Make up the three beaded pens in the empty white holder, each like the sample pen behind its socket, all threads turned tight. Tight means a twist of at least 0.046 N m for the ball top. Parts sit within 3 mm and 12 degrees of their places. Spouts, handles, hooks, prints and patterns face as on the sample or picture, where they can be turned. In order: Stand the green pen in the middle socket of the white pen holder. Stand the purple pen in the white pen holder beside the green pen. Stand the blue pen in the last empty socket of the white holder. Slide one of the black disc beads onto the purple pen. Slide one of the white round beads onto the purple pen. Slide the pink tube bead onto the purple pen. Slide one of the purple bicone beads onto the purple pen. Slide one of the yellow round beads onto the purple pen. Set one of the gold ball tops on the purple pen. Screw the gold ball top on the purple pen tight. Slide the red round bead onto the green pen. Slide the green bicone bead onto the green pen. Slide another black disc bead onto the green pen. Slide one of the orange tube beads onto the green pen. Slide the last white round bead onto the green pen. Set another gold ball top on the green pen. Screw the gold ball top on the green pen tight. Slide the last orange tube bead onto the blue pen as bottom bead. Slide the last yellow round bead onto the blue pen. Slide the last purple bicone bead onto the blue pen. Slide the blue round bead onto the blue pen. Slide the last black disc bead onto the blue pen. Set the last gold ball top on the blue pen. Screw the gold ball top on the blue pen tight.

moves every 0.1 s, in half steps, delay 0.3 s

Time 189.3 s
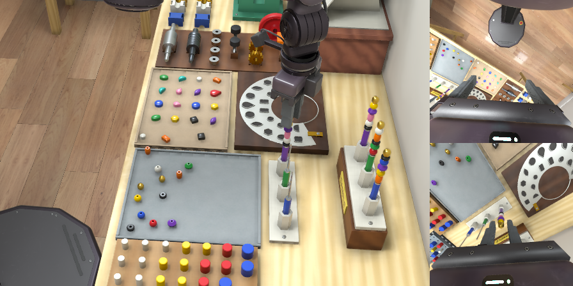C544 R542693465500600500554500584025e471608448 L431632524500600500457500590110e376540579

R435502468500482500500
R422518457502478500500
R413532454500474500500
R410540457500472500500
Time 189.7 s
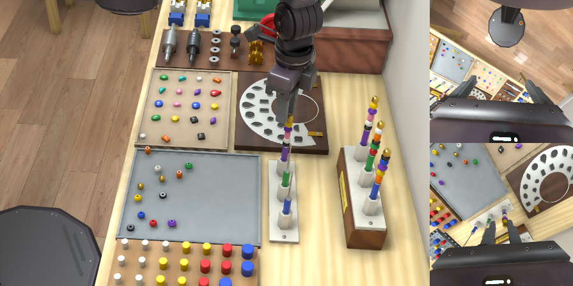C544 R535690462500600499547500588025e468605434 L431632524500600500457500590110e376540579

R412542459500474500500
R412542459500474500500
R412542457500472502500
R411542453500472502500
